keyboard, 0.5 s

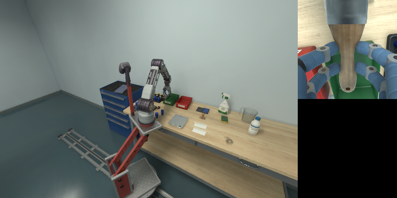R 202 813 1571, 1 100 1, -78 0 63, 23, tips 19 -19 146, 18 20 146, -18 18 146, -18 -18 145. Base. Camera 984, -3 48 88, 100 5 0

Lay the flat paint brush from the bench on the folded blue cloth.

> x15 B -71 146 6.1
